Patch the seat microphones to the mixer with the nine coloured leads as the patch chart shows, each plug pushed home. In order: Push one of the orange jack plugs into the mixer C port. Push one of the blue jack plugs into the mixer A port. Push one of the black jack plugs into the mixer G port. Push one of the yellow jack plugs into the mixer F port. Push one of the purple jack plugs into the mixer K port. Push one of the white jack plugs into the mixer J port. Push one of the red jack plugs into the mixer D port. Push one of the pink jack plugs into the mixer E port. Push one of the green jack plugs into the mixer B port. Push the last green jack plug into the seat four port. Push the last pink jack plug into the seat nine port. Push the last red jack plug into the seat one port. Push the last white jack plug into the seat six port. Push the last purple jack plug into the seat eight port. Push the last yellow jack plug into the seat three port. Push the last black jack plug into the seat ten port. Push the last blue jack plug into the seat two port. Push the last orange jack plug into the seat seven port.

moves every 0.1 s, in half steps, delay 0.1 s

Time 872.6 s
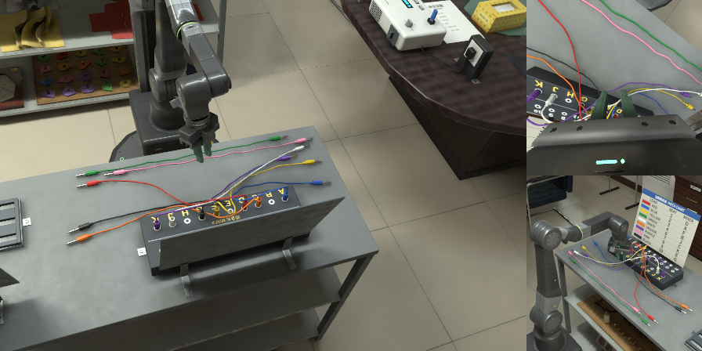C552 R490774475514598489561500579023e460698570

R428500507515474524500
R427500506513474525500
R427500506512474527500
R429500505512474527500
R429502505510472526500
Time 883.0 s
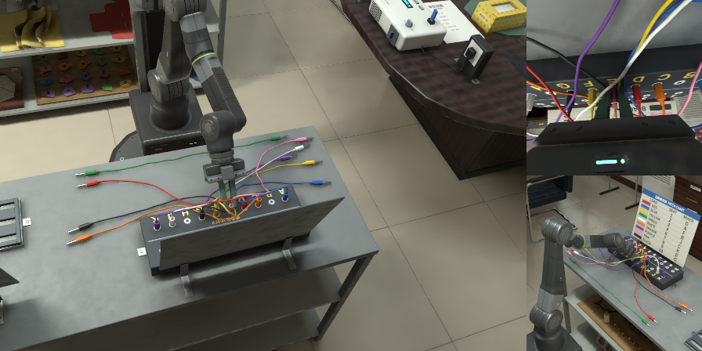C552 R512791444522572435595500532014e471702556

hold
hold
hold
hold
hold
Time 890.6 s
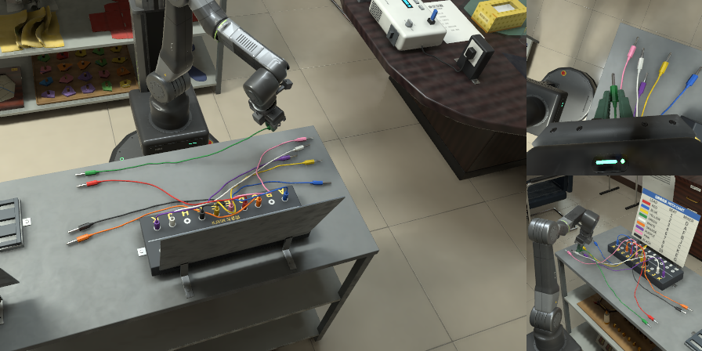C552 R542783517524594524570500429014e470699570

R485484461478474517500
R487488458478474517500
R485490454478474517500
R485490454478474515500
R485490454477474513500
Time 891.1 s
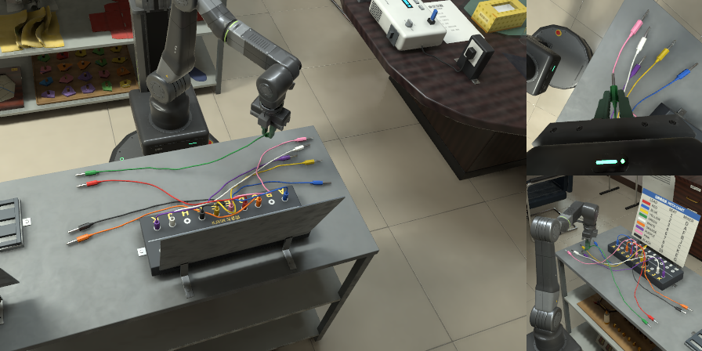C552 R539779505505600509585501448014e475700567

R488490455474474512500
R490490455474472510500
R491490452474472510500
R492490450475474507500
R496490450474474505500
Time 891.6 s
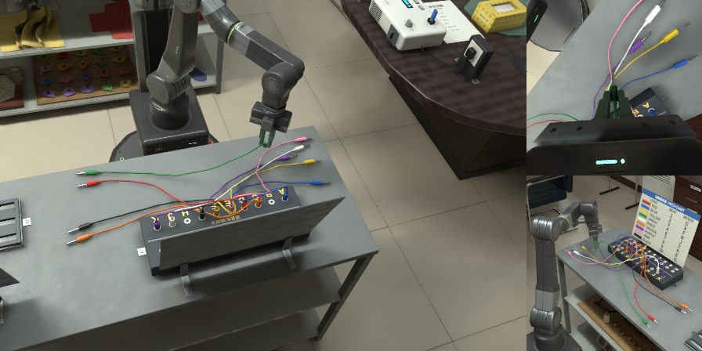C552 R536777492495599486596500471014e477701567

R496490450472474506500
R501490451472474504500
R505490451473474502500
R510492452473474502500
R512494453472474500500
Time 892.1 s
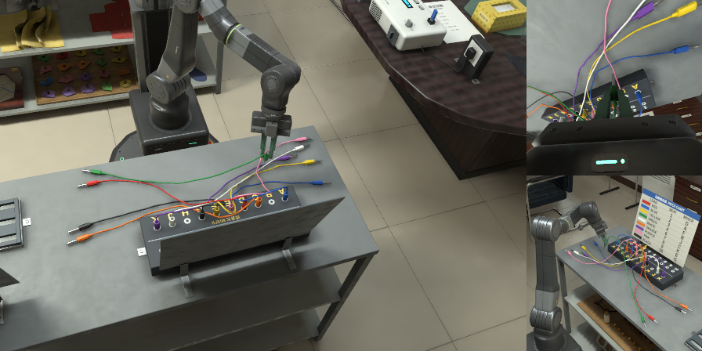C552 R537775478498592461600500495014e477701567

R517494453471474498500
R517494453473474497500
R519494454473474495500
R521496452473474495500
R520498450476476494500
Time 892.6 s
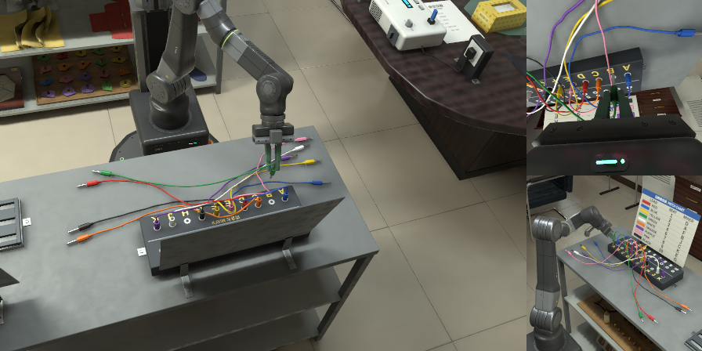C552 R542774465512580440598500520014e477701566

R519506448480478492500
R510524458487486494500
R502538471
R489534483
R479522491
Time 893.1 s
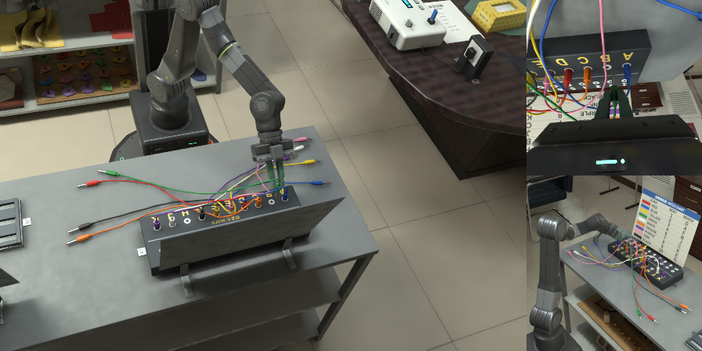C552 R545779454523571434595500532014e479702560

R484508497
hold
R498498501
hold
hold
R496502501
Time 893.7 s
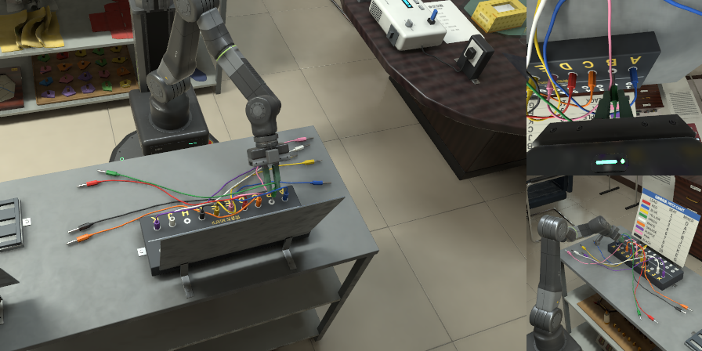C552 R543781453523571434595500532014e479703559

R496506501501500502500
R496506501
R498508501
R499514503
R499522503
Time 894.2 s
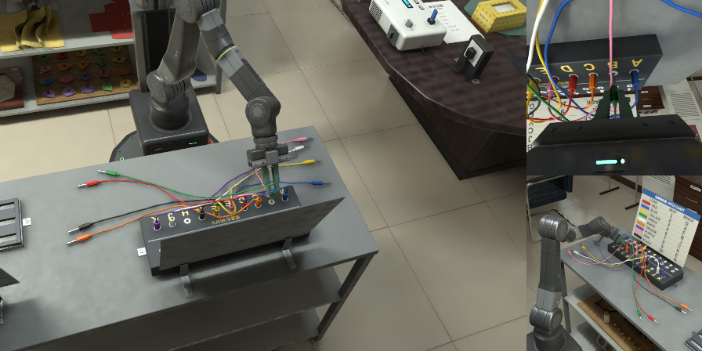C552 R542783453522572434595501532014e480703559

R498530501
R498532501
R498538501
R498538501
R497530499
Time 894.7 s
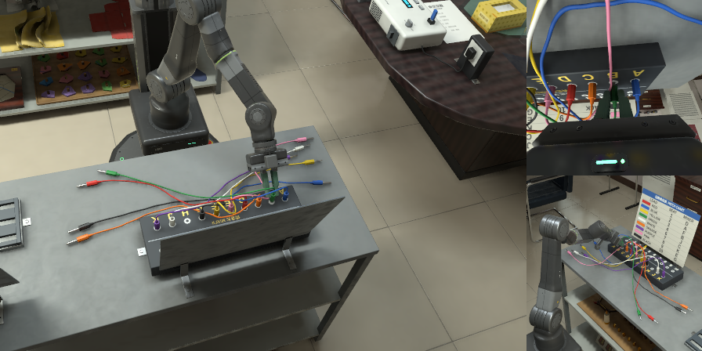C552 R542789454523571433595500532014e481704557

hold
R497508499
R497498499
R498496501
hold
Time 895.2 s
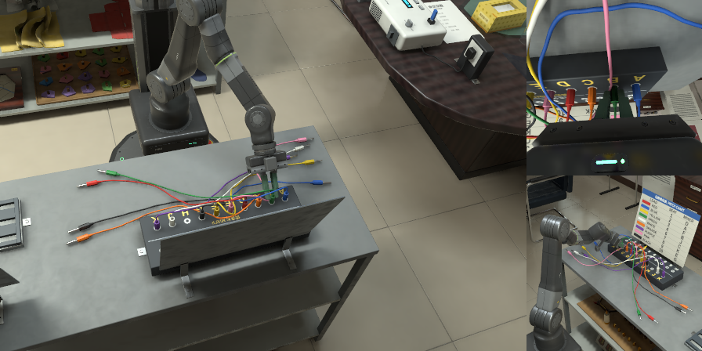C552 R542790453523571434595500532014e482704556

hold
R496496501498500501510
R496496501498500501509
hold
hold
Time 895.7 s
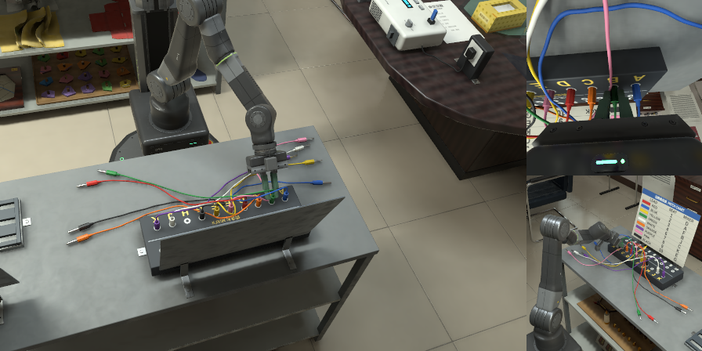C552 R542790453522571434595501532014e482704556

R498496501
hold
hold
hold
R495484515
R488470530502500499500
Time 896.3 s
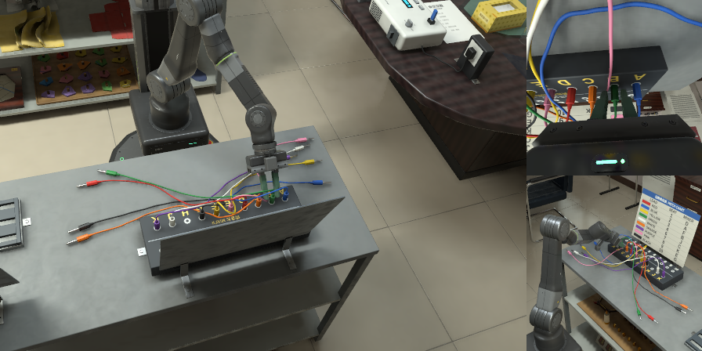C552 R542790453522571433595501532023e482704556

R482456543510496503500
R477454553518488508500
R474456569525482510500
R467462576528480511500
R448472566529480515500
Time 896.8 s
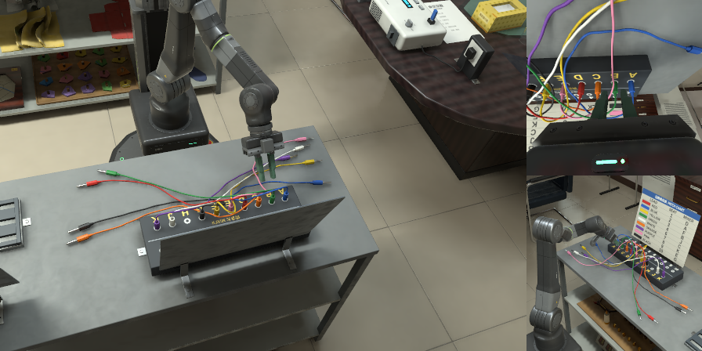C552 R538780466523579444592501539023e472700567

R426480549530480517500
R414488532530480517500
R407492520530480517500
R406496511528480519500
R405498508527480520500
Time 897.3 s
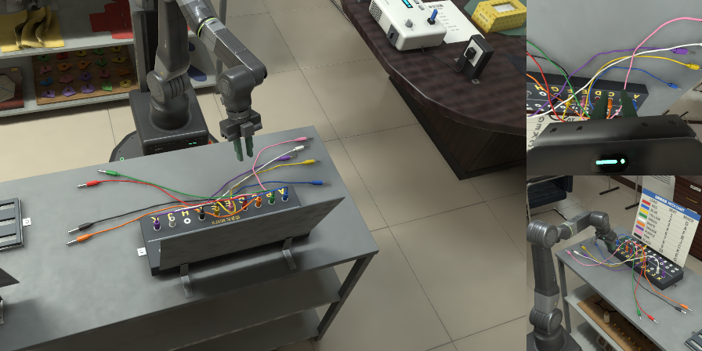C552 R519775478519594470583501556023e463698573

R404498506525480521500
R403498504525480523500
R403498504524480525500
R404500501524480525500
R404500499522480524500
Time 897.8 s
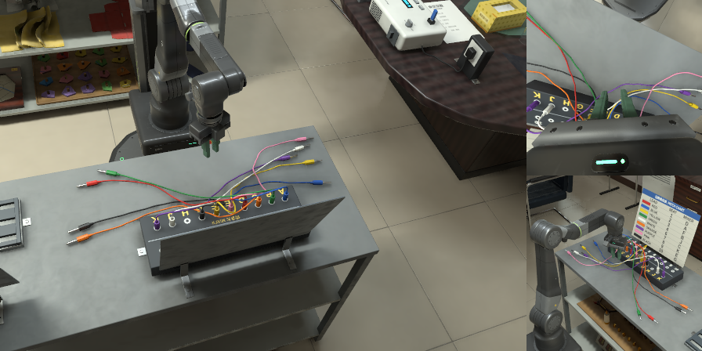C552 R494774479504600495570500571023e463698569

R403500498521480527500
R403500498521480527500
R405500497519482527500
R403502498517482530500
R404504499517480530500
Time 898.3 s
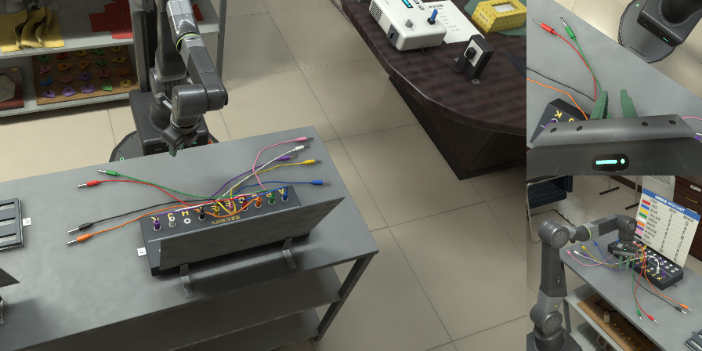C552 R469774479482597513556500583023e463700561

R406504499516480530500
R406506499514480531500
R408508498514480531500
R408510498512480532500
R408518498512478532500
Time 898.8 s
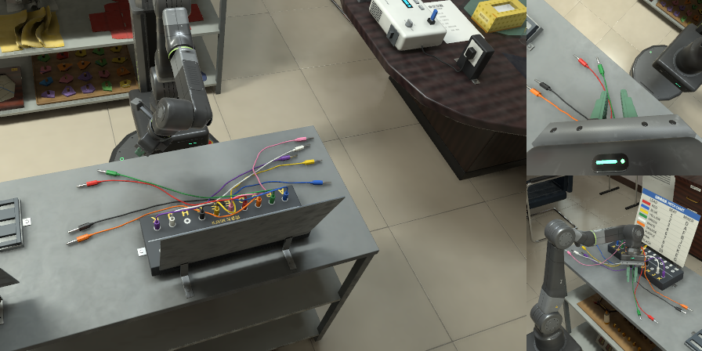C552 R444776479454586520540500592023e462701555

R412524499510478533500
R427540497508480533500
R444554497507480531500
R466560500505484524500
R485556501502488516500
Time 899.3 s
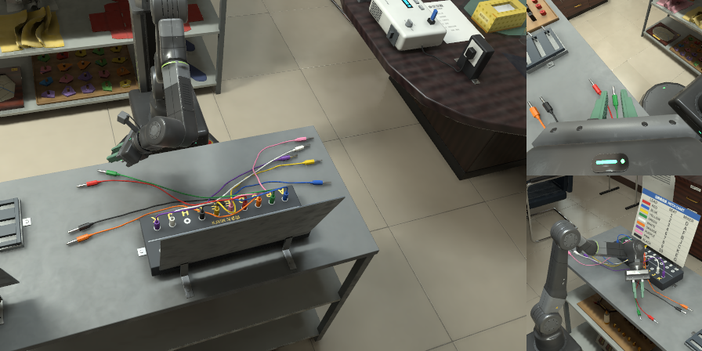C552 R424785478429568517522499597023e461703549

R498546501502494510500
R500532500
R500516500
R499504503
hold
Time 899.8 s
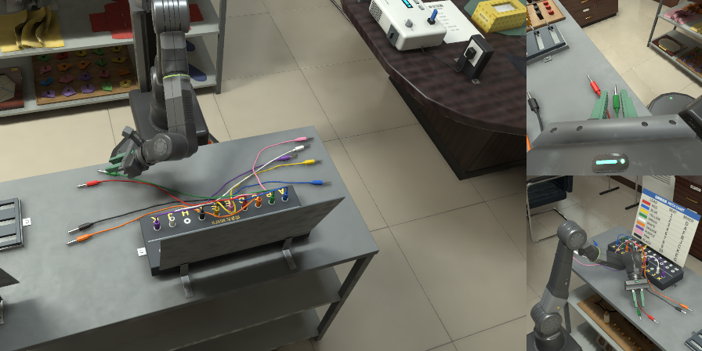C552 R422795478422562514517499598023e463705543

hold
R501514502
R500530504500498500500
R500534504
R501528502
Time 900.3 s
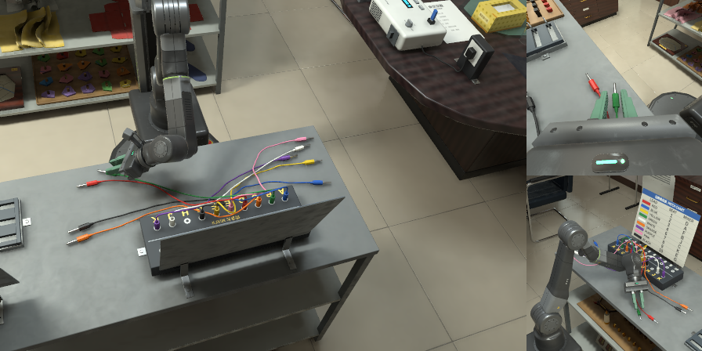C552 R422799478422562514517499599023e463706541

R501522502
R501516502
hold
hold
R501498502498500501477
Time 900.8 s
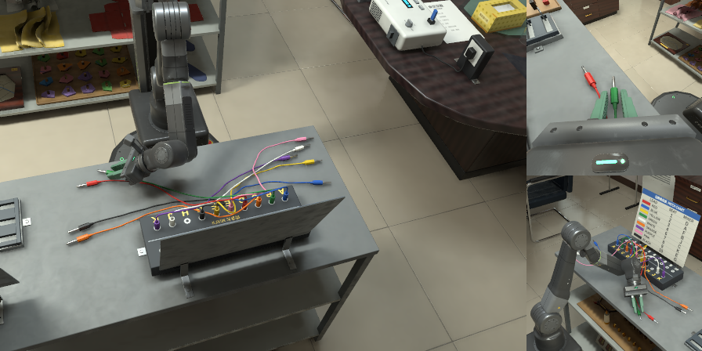C552 R422804479422562513517499599023e464707538

hold
hold
hold
hold
hold
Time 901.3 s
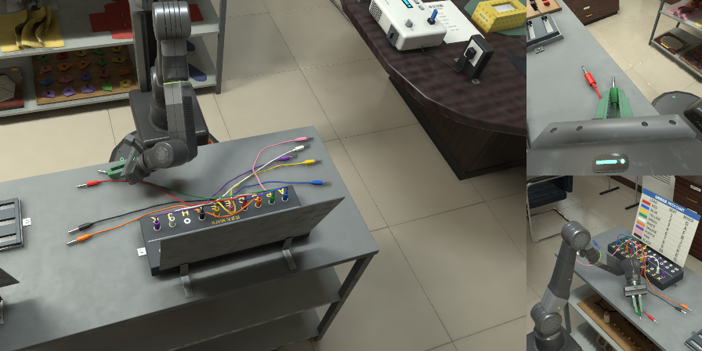C552 R422804479422561513517500599014e464707538

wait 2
R501482502
R503460501499500498500
R507442502499502492500
R509430501498506488500
R511416502497512480500
R516406503495514474500
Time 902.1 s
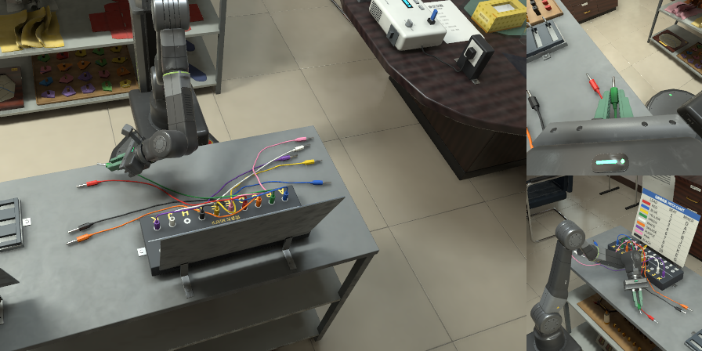C552 R423793478426566514518500598014e462704546

R527402503493516470500
R541404502491518469500
R561414499491518469500
R580428496491516469500
R594444495489516470500
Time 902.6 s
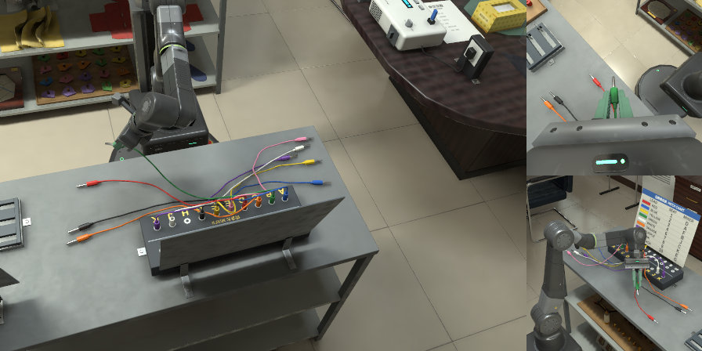C552 R433768478448584518533500594014e460700558

R605458495486516469500
R613472494486518469500
R615482494486518469500
R615488489485516471500
R615490487483516472500
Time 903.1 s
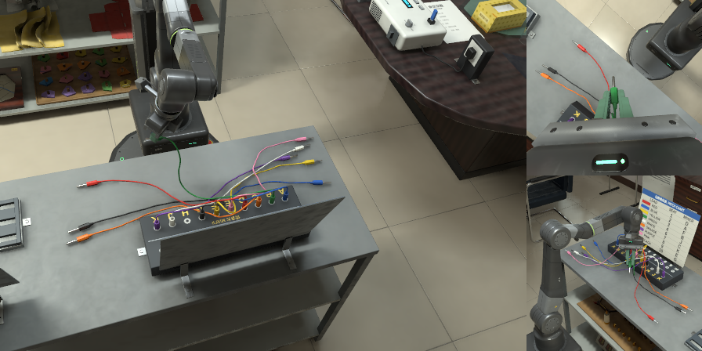C552 R461758476476596512547500588014e462700560

R615492481483518470500
R614494475483518470500
R613494465481516473500
R609494453479516473500
R599496440479518473500
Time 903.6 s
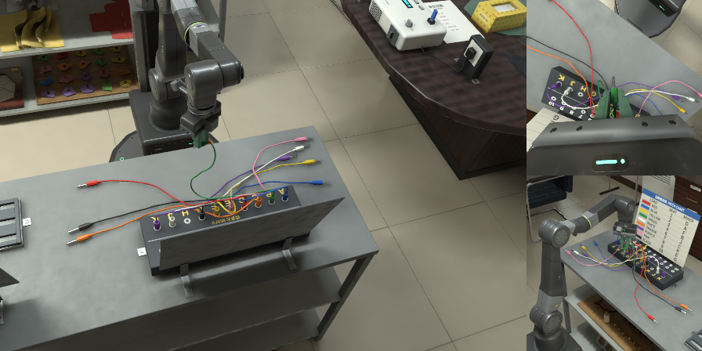C552 R492755470502600498559500580014e466700560

R588500427478518474500
R579502413478516474500
R571502405476516475500
R566504403475518477500
R563508404475518477500
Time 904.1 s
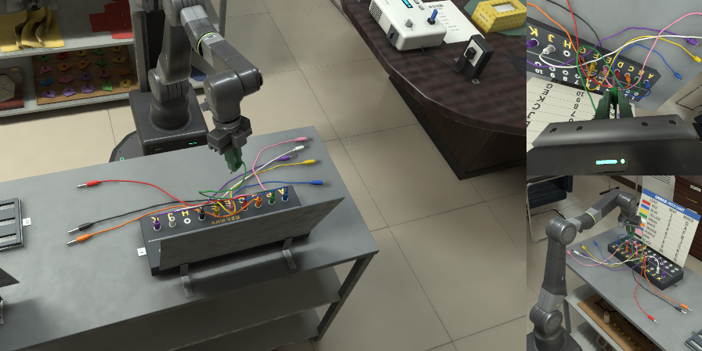C552 R515754450522595477571500571014e472703551

R557528413475516477500
R546552428475516479500
R528574455477514483500
R512588481480512486500
R499584498486508492500
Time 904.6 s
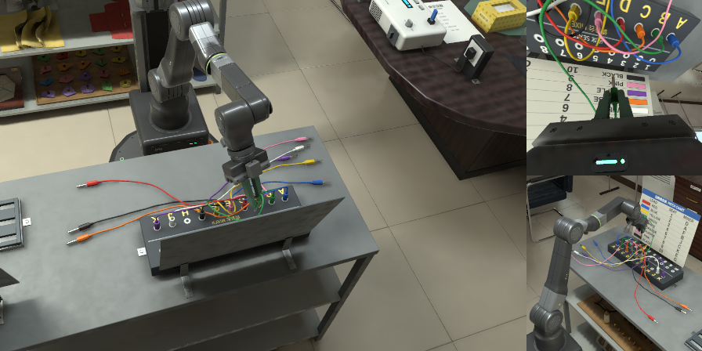C552 R528764429534582454580500560014e477707543

R495572504
R495556508
R495538510
R496518508
hold
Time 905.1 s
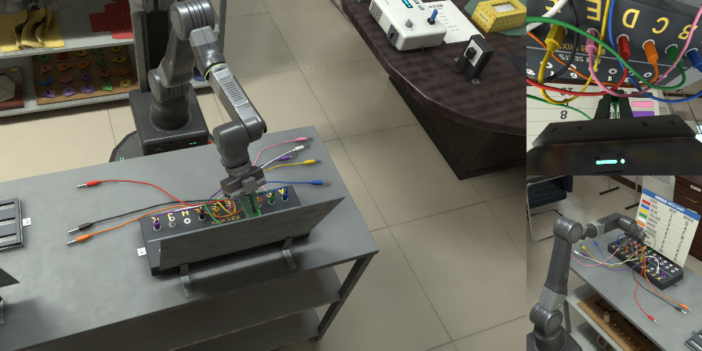C552 R528781430535578448582501557014e478707544

hold
hold
R499502503501500497500
R497506503
R496508501
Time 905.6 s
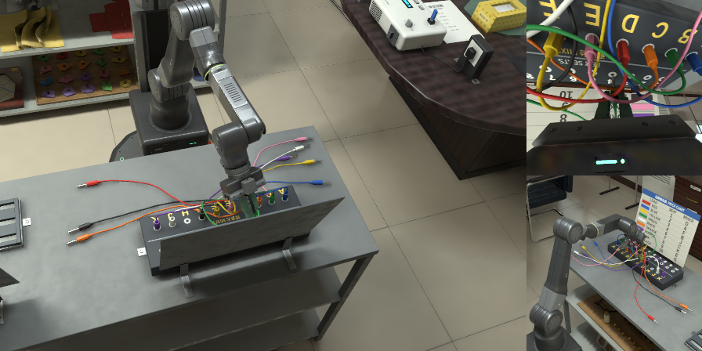C552 R528782430536578449582500557014e478707543

R498508501
R498514501
R499522503
R499528503
R499532503
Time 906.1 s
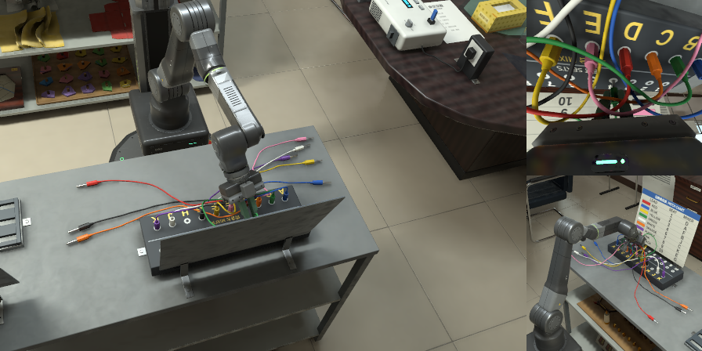C552 R528786430536578449582500557014e478708542

R501538502
R499540503
hold
hold
R499508503
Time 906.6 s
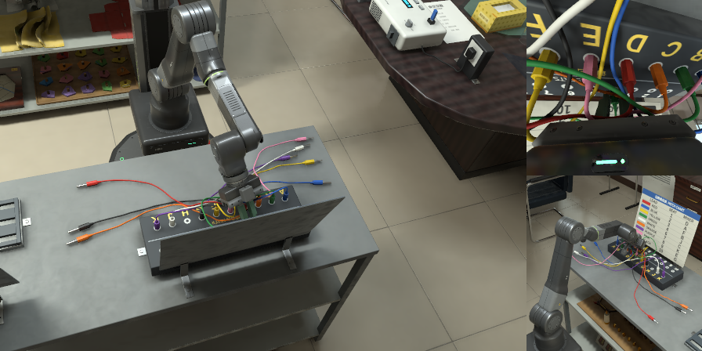C552 R528791430536577448582500557014e479709541

R499498503
R499496503
hold
R499494503
hold
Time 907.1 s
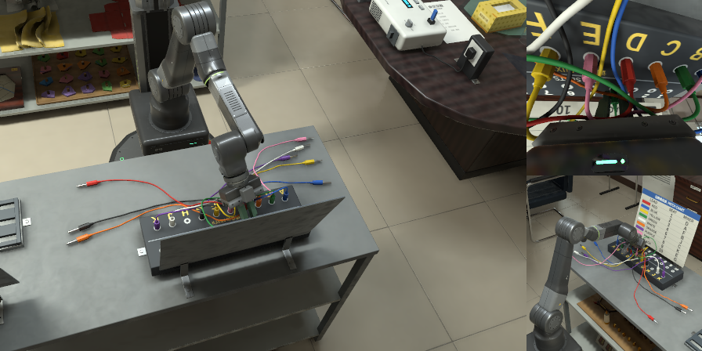C552 R528791430535578449582500557014e479709541

hold
hold
R499494503499500498510
R499494503499500498509
hold
hold
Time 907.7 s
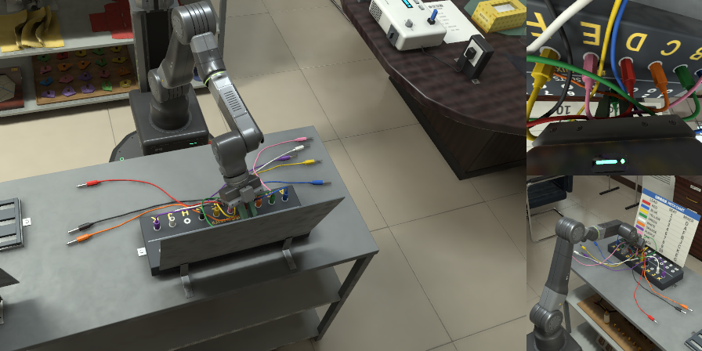C552 R528791430536578449582499557017e479709541

hold
hold
hold
hold
hold
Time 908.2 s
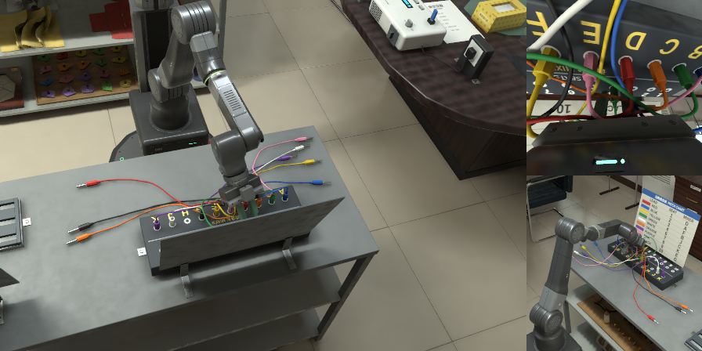C552 R528790430536578449582499557023e479708541

hold
R492484512
R485468523501502502500
R480454533506510504500
R480450539514520508500
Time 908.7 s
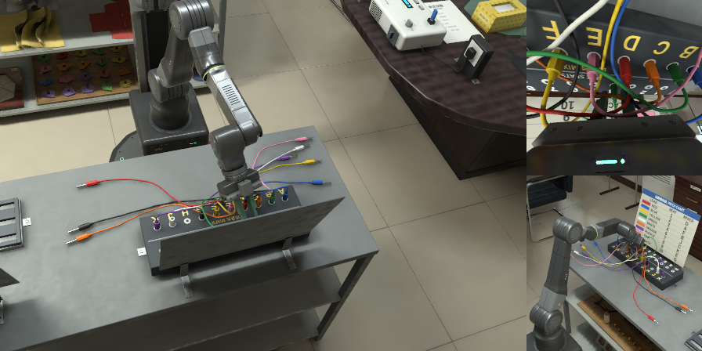C552 R526786433534579449583499556023e477707544

R483448545519526510500
R486450548521528511500
R487454552521528511500
R492456552523530511500
R498462558524530508500
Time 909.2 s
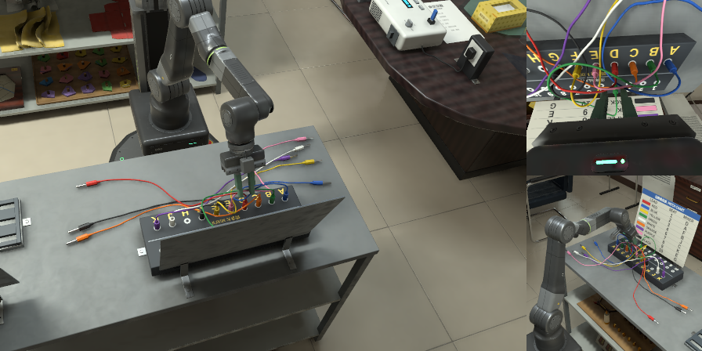C552 R522773446515590458594500533023e476704552

R508470561524528506500
R517480562523528504500
R524488564525530504500
R530494564527530503500
R531496561526528501500
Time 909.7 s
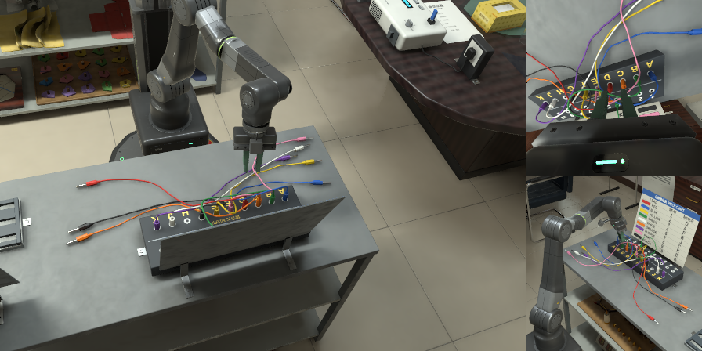C552 R526767462502597477600500506023e478703555

R532498558525528499500
R534500558525528497500
R536502557524528495500
R537502559524528495500
R536504557523530494500
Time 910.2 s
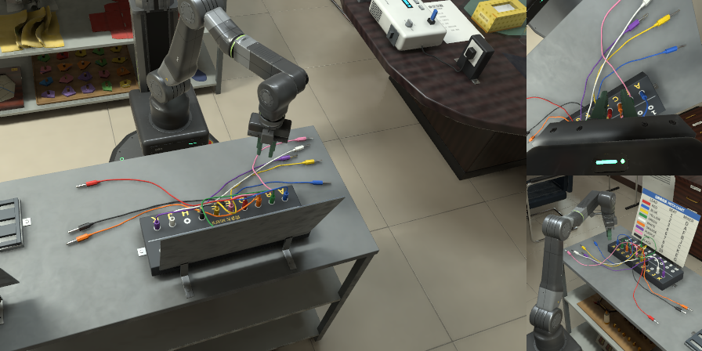C552 R536767477500600499598500479023e483705554

R537504554523530494500
R537506554524528491500
R537506554524528489500
R537506553521528488500
R537506553521530488500
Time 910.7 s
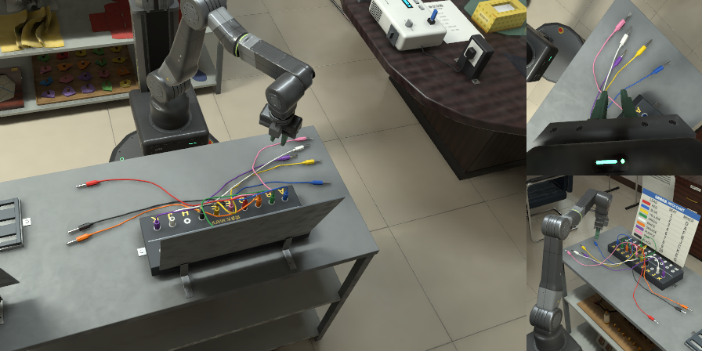C552 R546769492510598519588500453023e485705555

R537508554520530486500
R537508553520528484500
R537508553520528484500
R536510551519530482500
R534512551516530481500
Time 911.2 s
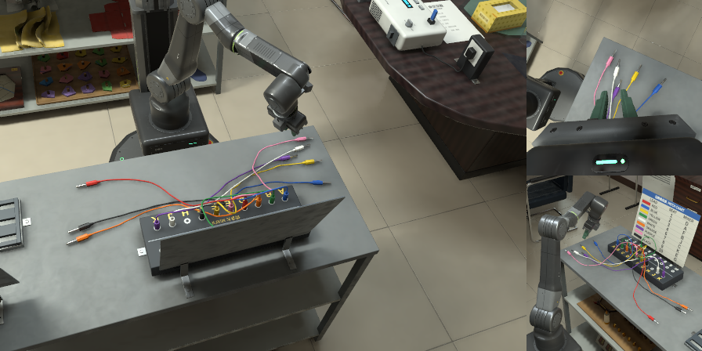C552 R557772506529590531572500431023e482703559

R534514551516528481500
R534514551515528482500
R533518549514530480500
R532524546513530478500
R529532543511528479500
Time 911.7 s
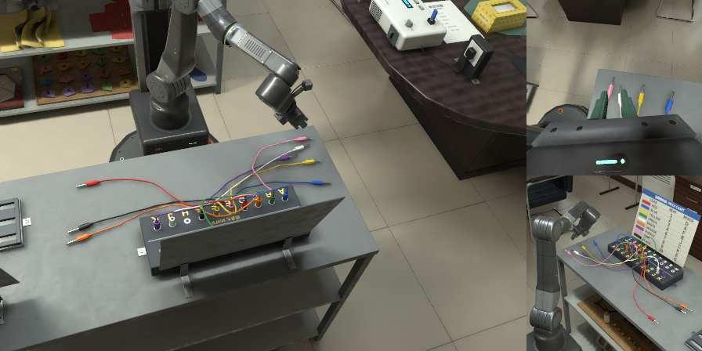C552 R567777519554578532551500414023e476701566

R523542534509528478500
R515550524509528478500
R507554512508524480500
R501554504505520485500
R497546499501512491500
